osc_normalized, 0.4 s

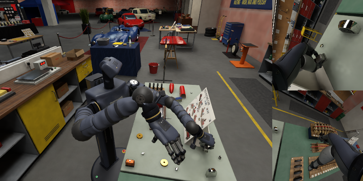R 648 -225 418, 0 0 -100, 100 0 0, 96, tips 15 -12 123, 21 106 124, 4 106 125, -13 107 122, -28 104 102. L 711 207 71, -10 34 -93, -95 -32 -2, 8, tips 15 -31 124, 16 -65 125, 7 -44 65, -10 -41 57, -21 -41 52. Base. Camera 821 -589 892, -57 65 -49, 76 65 -3

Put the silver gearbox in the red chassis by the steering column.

[0.000, 0.000, 0.000, 0.000, 0.000, 0.000, -1.00, 0.000, 0.000, 0.000, 0.000, 0.000, 0.000, 0.000, 0.000, 0.000, 0.000, 0.000, 0.000, 0.000, 0.000, 0.000, -0.379, -0.333, 0.200, 0.085, 0.014, -0.638, 1.00, 0.000, 0.000, 0.000, 0.000, 0.000, 0.000, 0.000, -0.006, -0.009, -0.006, -0.005, -0.001, 0.000, 0.000, 0.000, 0.000, 0.000, 0.000]
